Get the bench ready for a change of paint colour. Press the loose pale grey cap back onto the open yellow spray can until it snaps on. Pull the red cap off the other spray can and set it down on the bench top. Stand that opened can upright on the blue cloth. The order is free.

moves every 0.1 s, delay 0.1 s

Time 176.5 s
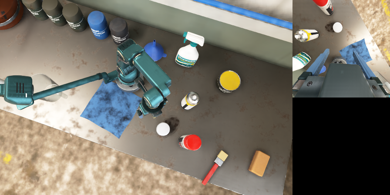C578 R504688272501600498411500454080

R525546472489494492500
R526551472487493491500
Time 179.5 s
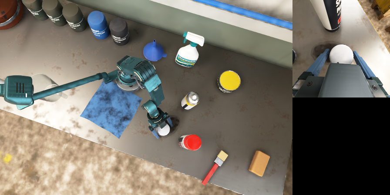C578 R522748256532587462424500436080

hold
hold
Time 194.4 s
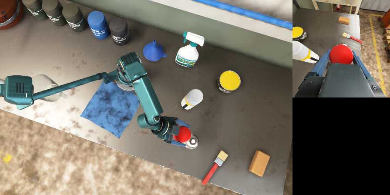C578 R538699250569571483476500403066

R475554516500484501500
R482564512500489501500
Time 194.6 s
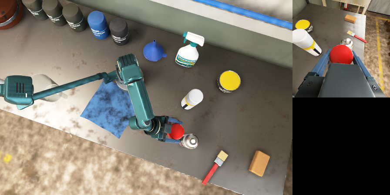C578 R532704254570570491488500401066

R486570509500492501500
R488571507500493501500
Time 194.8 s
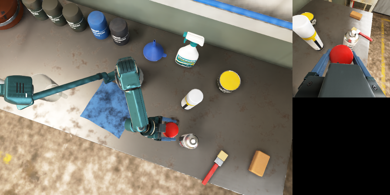C578 R529714256571571497495500400066

R490569505499494501500
R492564504499496501500
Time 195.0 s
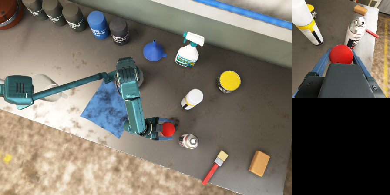C578 R527725257571570500499501400066

R495552503
R497540502
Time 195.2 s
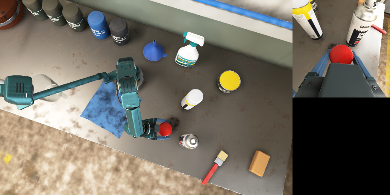C578 R526736258571571502502500400066

R498524501
hold
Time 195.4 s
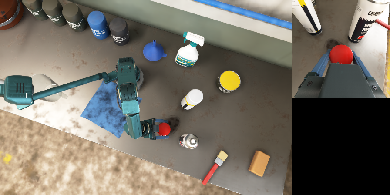C578 R525744258571571502503500400066

hold
hold
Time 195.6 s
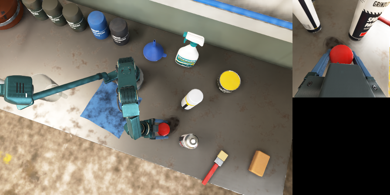C578 R525746258571571502503500400066

hold
R500500500500500500500
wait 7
R500500500500500500515
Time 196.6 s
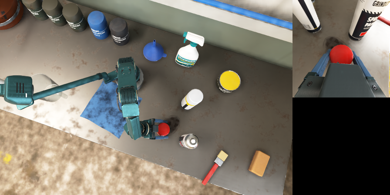C578 R525746258571571502502500400066

hold
hold
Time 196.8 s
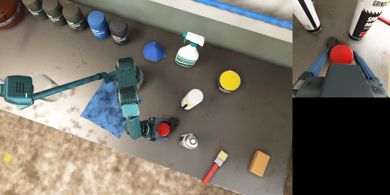C578 R525746258571571502502500400080

hold
R500497500
R500486500499499500500
R500472500499499501500
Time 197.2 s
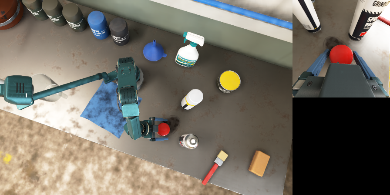C578 R525746258571571502502500400080

R502455497500500503500
R504444494500502506500
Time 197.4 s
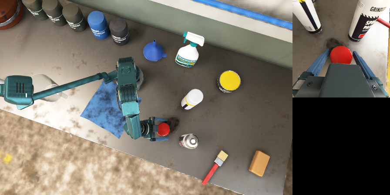C578 R525743258571571502503500400080

R507440488500505511500
R510443484501507516500
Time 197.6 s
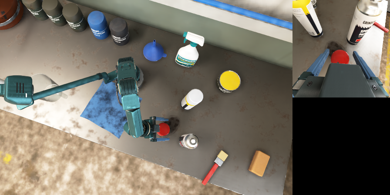C578 R525734257569573502503500400080

R512454480501509519500
R513467478501510521500
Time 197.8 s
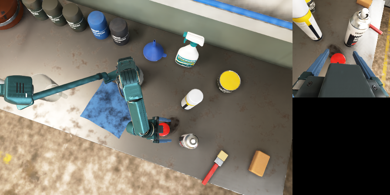C578 R527725255563578500500500400080

R513481477501510521500
R512490479501510519500
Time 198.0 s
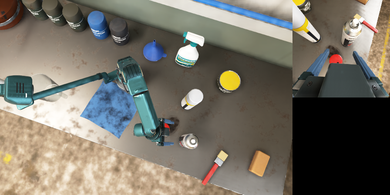C578 R529718252553585497494500400080

R508496485501507512500
hold
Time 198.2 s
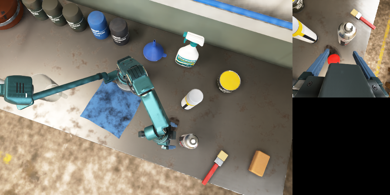C578 R531716248542591496489500401080

R501500497500502502500
hold
